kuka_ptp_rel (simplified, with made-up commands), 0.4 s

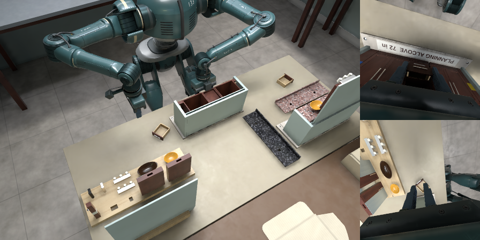R joints 119 71 -117 114 -81 88 -50, 399 -337 210, 0 0 -100, -100 -1 0, 18. L joints 93 14 -112 113 72 -72 -75, 370 7 77, 21 0 -98, -1 100 0, 60. Torso joints 382. Base. Camera 1047 -494 1039, -52 28 -81, 48 88 0

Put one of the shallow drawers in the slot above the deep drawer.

L: PTP_REL {A1 0.01, A2 0.07, A3 0.08, A4 -0.33, A5 0.40, A6 0.04, A7 -0.54}
L: GRIP(71.1)
